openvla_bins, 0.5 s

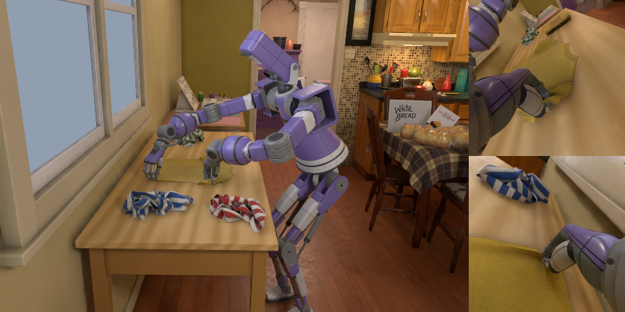R -362 99 1770, -5 97 24, -43 20 -88, 0, tips 16 44 121, 20 57 125, 4 56 123, -12 54 121. L -95 114 1738, -5 93 37, 27 37 -89, 0, tips 16 -42 122, 21 -58 125, 4 -57 124, -12 -54 121. Base. Camera 1450, 2 -95 -30

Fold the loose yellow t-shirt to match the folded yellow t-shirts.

127 109 131 109 119 134 0 128 129 127 128 128 128 128 128 128 128 128 128 128 93 137 112 136 126 1 128 128 128 128 128 128 128 128 128 128 128 128 128 128 128
